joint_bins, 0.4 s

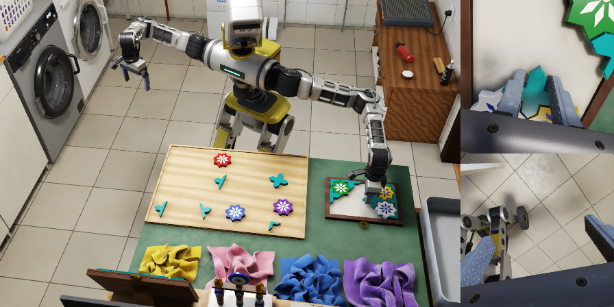R joints 126 94 -101 127 -77 111 -144, 280 -380 194, 0 0 -100, 0 -100 0, 110. L joints 111 119 -109 89 80 -90 -92, 175 648 34, 0 0 -100, -89 -45 0, 30. Torso joints 366. Base. Camera 1325 901 1413, -55 -42 -72, -58 81 -3

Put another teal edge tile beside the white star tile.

128 128 128 128 128 128 128 255 131 129 143 152 128 107 169 69 128 128 128 128
